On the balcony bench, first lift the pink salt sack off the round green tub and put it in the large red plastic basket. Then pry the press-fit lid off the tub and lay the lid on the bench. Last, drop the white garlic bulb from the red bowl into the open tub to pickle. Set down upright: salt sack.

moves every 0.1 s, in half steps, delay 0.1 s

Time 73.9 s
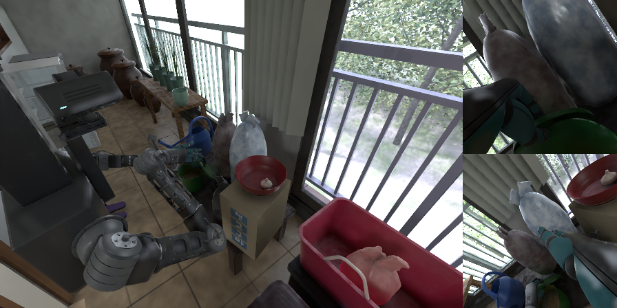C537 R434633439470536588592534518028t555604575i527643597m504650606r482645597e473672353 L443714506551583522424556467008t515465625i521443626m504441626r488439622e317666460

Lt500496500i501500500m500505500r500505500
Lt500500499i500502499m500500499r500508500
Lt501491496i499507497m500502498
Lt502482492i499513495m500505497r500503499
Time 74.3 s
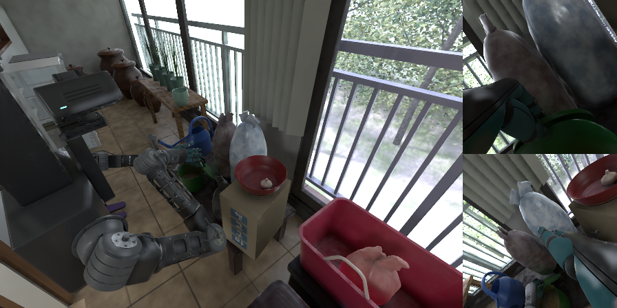C537 R434633439470536588592534518028t555604575i527643597m504650606r482645597e473672353 L443714506551583522424556467002t515462625i521445626m504445626r488445622e317666460

Lt503476489i499515493m500507496r501505498
Lt503478490r501506497
L498502499m501506497r501506497
hold
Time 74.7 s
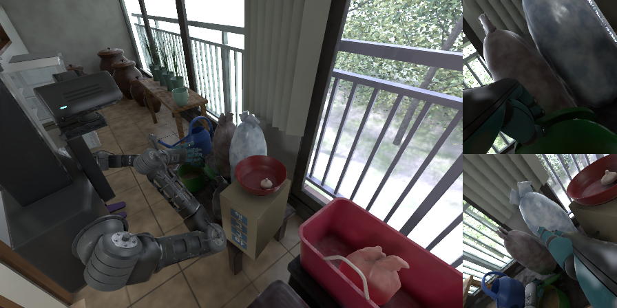C537 R434633440470536588592534518028t555604575i527643597m504650606r482645597e473672353 L444714506551583522424556467000t515460623i522447625m504446624r488446622e317666460

Li498515494
Lr500504498
R511496494498502499500e517486496 L497498497502500496500
R533488483497508497500e541468491 L495490496505500489500
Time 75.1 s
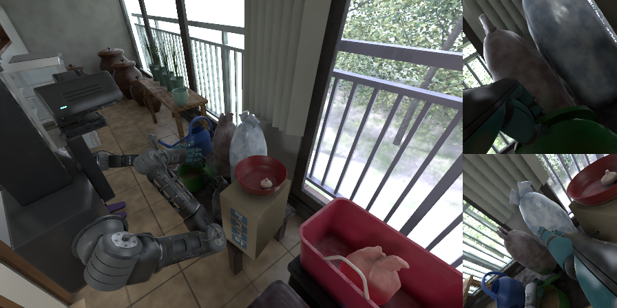C537 R434633440470536588592534518028t555604575i527643597m504650606r482645597e473672353 L444714506551583522424556467000t515459623i522446625m505446624r488446622e317666460

R561478473496512494500e550464484 L496484494506500485500
R580470464495516491500e545470480 L496478494507500483500
R590464461496518490500e540474476 L497476497508500482500
R594462461496520490500e539472473 L494474498508500480500
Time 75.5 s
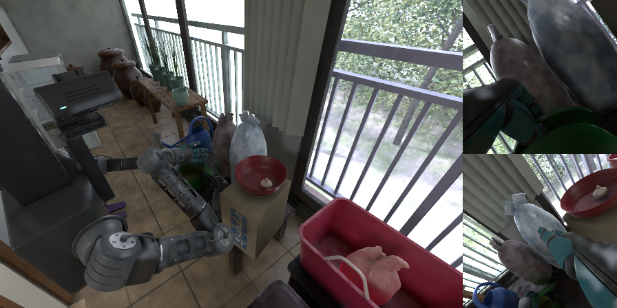C537 R445629435477540589595531510028t555604575i527643597m504650606r482645597e481667350 L443711505558577525429563470000t516459623i522446626m505447624r487447621e315671456

R597462460494520489500e538472470 L491470490509500478500
R597464458494522489500e540468467 L489456480510498476500
R596464457494522489500e551456456 L486448471511498472500
R594464454496520490500e556444443 L484442465514498471500
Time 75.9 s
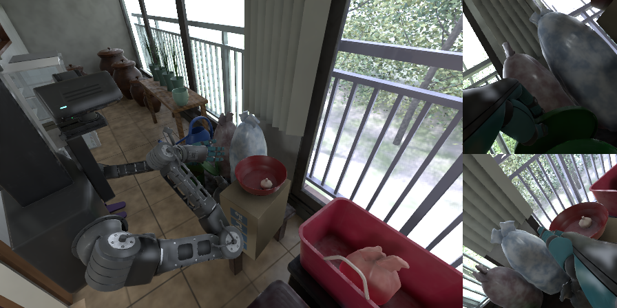C537 R465622427493544589597524496028t555604575i527643597m504650606r482645597e489661344 L441704503569567529439575474000t516459623i522446626m505447624r487448621e312679447

R597464453494520489500e554444438 L488444456513498473500t501479491i497516492m500505498r501504498
R596466455494520489500e542454440 L498450443513498473500
R596466457494522489500e531462446 L510466428512498477500
R594464456496520490500e523468449 L520482420511498483500m500504498r500501500
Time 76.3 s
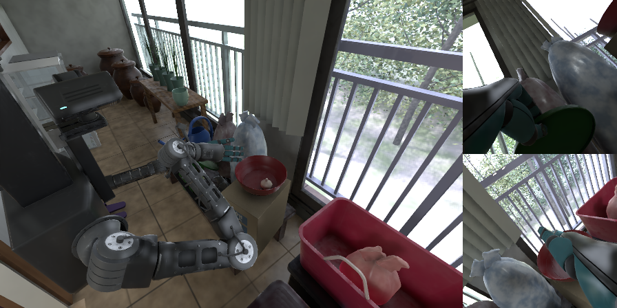C537 R485615418508547588597516482028t555604575i527643597m504650606r482645597e499651332 L439692495579550535454587480000t514459623i516446625m504447624r488449620e311688432

R594464454495520491500e521472448 L529492414510498487500
R595466453495520491500 L531498415509498489500
R596468451495522491500 L529500419509500489500
R593474447495520491500 L527500424508500490500
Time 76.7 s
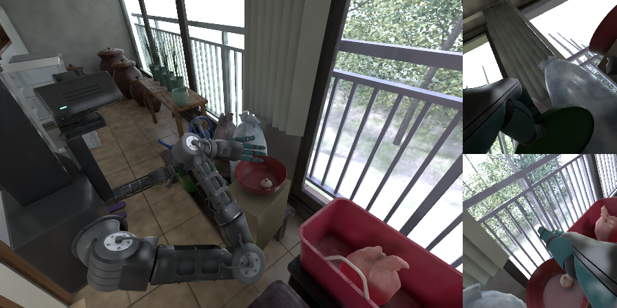C537 R504608408523550584595509469028t555604575i527643597m504650606r482645597e504645322 L444690479583539540464592486000t514459623i516446625m504447624r487449621e317697414

R591476442497520492500e509482437 L522500436506500492500
R590480438498520495500e506484433 L519500449505500493500
R588482434498518495500e501486434 L513500464
R586486434497518497500e499490435 L507500483501500498500
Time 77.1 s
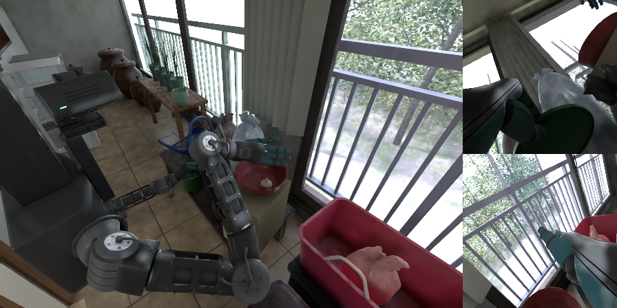C537 R523603396537550578590503456028t555604575i527643597m504650606r482645597e505641310 L449689465585532542469595491000t514459623i516446625m504447624r487449621e322699401

R583488430499518497500e496490431
R582492426501518498500e492490430 Li503518492
R581494423501516498500
R580496421500516500500
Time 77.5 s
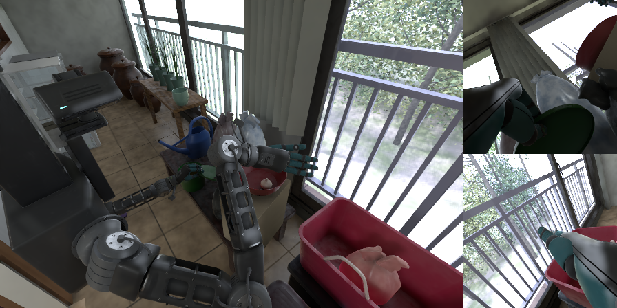C537 R540600382547550573584501446028t555604575i527643597m504650606r482645597e505639296 L450689463585531542470595491000t514459623i518446625m504447624r487449621e323700399

R578496422500516500500 Li498515493r501503499
R574496425500516500500e484484444
R567496432500514500500e485484448
R559498440500512500500
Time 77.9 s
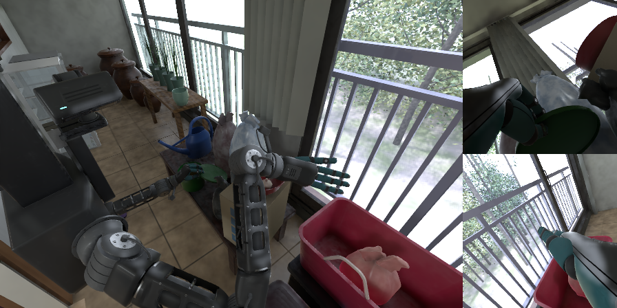C537 R556600366554550567578501437028t555604575i527643597m504650606r482645598e502637284 L450689463585531542470595491000t516460623i523447625m504447624r488448622e323700399

R548500453500510500500
R538498461500510500500
R526498474
hold
